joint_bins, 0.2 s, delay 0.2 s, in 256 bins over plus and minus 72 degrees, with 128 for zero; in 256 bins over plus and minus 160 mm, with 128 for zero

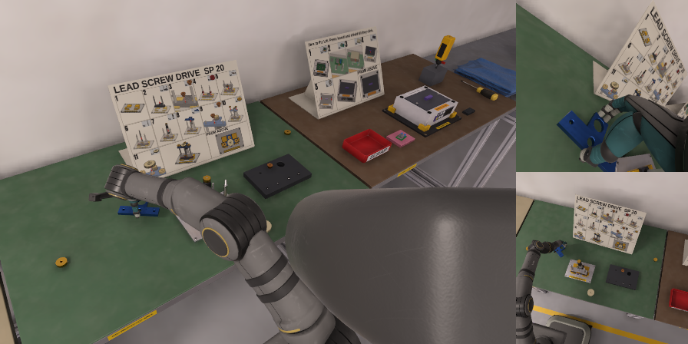R joints -16 45 1 68 -41 49 75, 643 91 53, 2 -1 -100, 81 -58 2, 55, tips 13 4 105, 20 72 105, 6 72 105. Torso joints 498. Base. Camera -46 283 788, 57 -49 -66, -59 -80 9

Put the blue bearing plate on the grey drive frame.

148 113 138 140 144 120 93 128 128 128 128 128 128 128 128 128 128 128 128 128 128
